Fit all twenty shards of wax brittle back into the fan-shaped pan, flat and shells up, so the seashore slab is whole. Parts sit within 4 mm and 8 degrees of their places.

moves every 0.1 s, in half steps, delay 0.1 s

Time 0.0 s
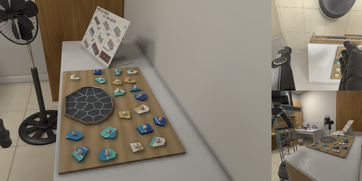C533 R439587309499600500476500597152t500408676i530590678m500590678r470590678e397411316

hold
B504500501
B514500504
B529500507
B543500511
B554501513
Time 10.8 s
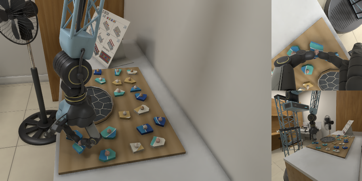C533 R465640385499600500411499545008t500482658i530614666m500514660r470614666e478457398

R523494602500536500500
R525498611500538500500
R523502614500540500500
R521500606502538500500
R519500592502532500500
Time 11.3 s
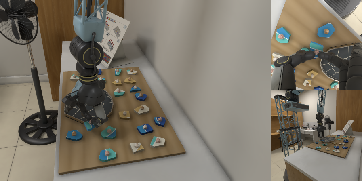C533 R470638410500600500429500570008t500482658i530614666m500514660r470614666e473454414

R514500571502524500500
R510504551500518500500
R508510531500512500500
R503518516
R501524506
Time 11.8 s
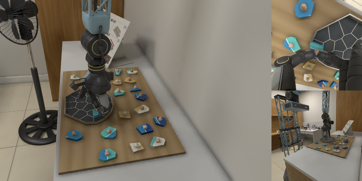C533 R473639428500600500445499584008t500482658i530614666m500514660r470614666e469455424

R500524502
R500518500
R500508498
hold
hold
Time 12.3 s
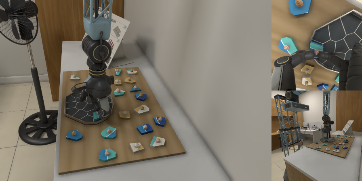C533 R474644428500600501446499584008t500482658i530614666m500514660r470614666e470460425

R500500500500502500500
hold
hold
R500500500
R498502502
R499504504
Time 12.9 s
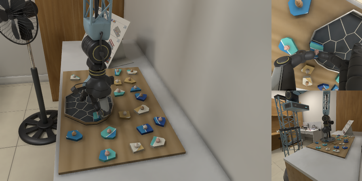C533 R473644428500600501446499584008t500482658i530614666m500514660r470614666e470460425

R498506502
R500506500
R500508498
R502510498
R500512498
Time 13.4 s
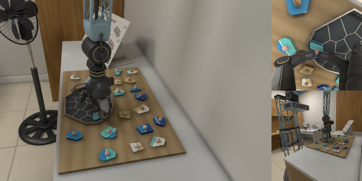C533 R473645429500600501446499584008t500482658i530614666m500514660r470614666e471461426

R502508498
hold
R500500500
hold
hold
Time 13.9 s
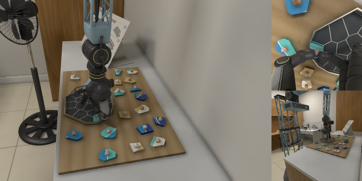C533 R473647428500600501446499584008t500482658i530614666m500514660r470614666e471463425

R500500500t500501500i500501499m500499500r500501499
Rt500500499i500501500m500499500r500501500
Rt500499500i500501500m500501500r500501500
R500498500
R500492500t500498500m500502500
R500482500t500496500i500503497m500505500r500503497
R504474499t500497500i500507494r500507494
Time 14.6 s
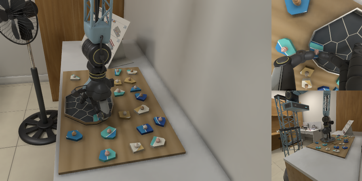C533 R473647429500600501446499584010t500482658i530614666m500515660r470614666e471462425

R510470500500502500500i500509492r500509492
R528472498498508500500i500510492r500510492
R555478499498516500500i500509492r500509492
R586486499500522500500i500508493r500508493
R612494500500528500500
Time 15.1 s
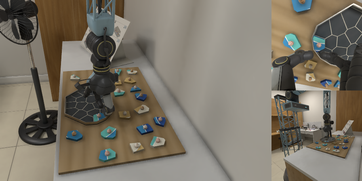C533 R479640428500600500451500587017t500479657i530620661m500519660r470620661e470456423

R630500498500534500500e517520472
R635502499500534500500e516532480
R633500500502534500500e515536485
R635498499502534498500e514540489
R624502499500532498500e513546493
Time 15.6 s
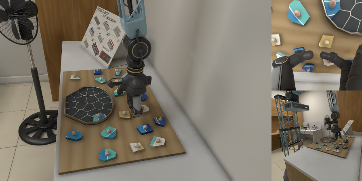C533 R511639429499600500477500597017t500479657i530623658m500519660r470623659e474461417

R610506500500528498500e511548496
R584508501500522498500
R557508499500514498500
R533504500500508498500
R512504500
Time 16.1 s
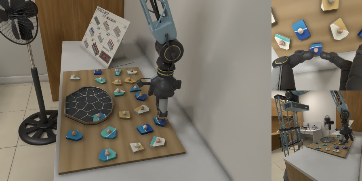C533 R536640429499600500499500600017t500479657i530623658m500519660r470623659e477473416

hold
hold
hold
R498508500
R498518500502498500500
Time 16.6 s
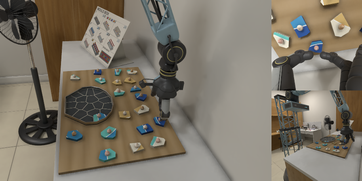C533 R537641429500600500501500600017t500479657i530623658m500519660r470623659e477474416

R498528500
R498530498t500502500m500499500
R498526498t500505500m500495500
R500516500
R500508500t500504500m500495500
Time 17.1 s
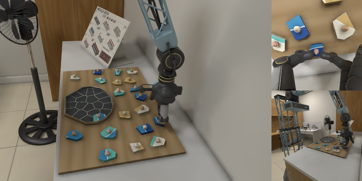C533 R537647429500600501500499600014t500480657i530623658m500518660r470623659e478479415

Rt500503500m500495500
Rt500500501m500499500
Rt500500499i500500499m500497498r500500499
Ri500498502r500498502
Rt500502498i500496503m500496498r500496503
Rt500502499i500498502m500497499r500498502
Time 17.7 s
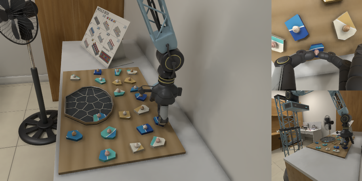C533 R537648429500600501500499600008t500482658i530620661m500514660r470620661e478480415

R500494500i500498501r500498501
R500488500
R502476500i500501499r500501499
R498468500
R486462503
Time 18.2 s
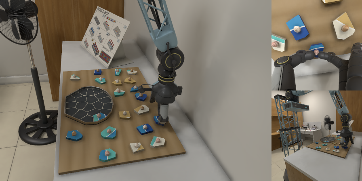C533 R537646429500600501500499600008t500482658i530613667m500514660r470613667e478478415

R469466506
R447472511500502500500
R427482515
R406490519500504500500
R392496522
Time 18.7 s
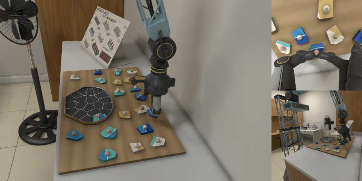C533 R527638431501600501501499600008t500482658i530613667m500514660r470613667e475467417

R386498523498504502500
R386500523498504502500
R386500523
R390500520500504500500
R402498518
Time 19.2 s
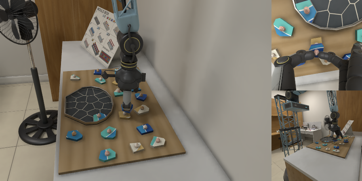C533 R499638436501600501504499600008t500482658i530613667m500514660r470613667e470458426

R415500515
R439502512500502502500
R459506508
R478514504
R490520502
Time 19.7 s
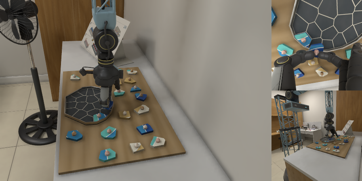C533 R480639440501600501506499600008t500482658i530613667m500514660r470613667e466455431

R496524501
R500522500
R500514498
hold
hold
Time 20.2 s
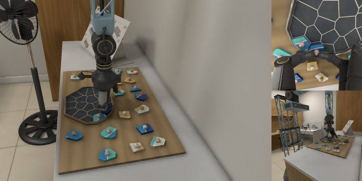C533 R478644440500600501506499600008t500482658i530613667m500514660r470613667e467460432

R500500500
hold
R500502500
R500502500
R500506500
R500508500
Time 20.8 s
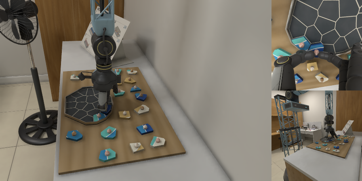C533 R478644440500600501506499600008t500482658i530613667m500514660r470613667e467460432

R500510498
R502510498
R501510496
R502510498
R502506498
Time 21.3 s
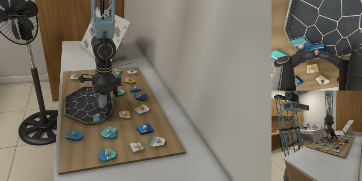C533 R478647439500600501506499600008t500482658i530613667m500514660r470613667e468463432

hold
hold
hold
Rt500501499i500502499m500498499r500502499
Rt500501500i500501500m500499500r500501500
Rt500499500m500501500
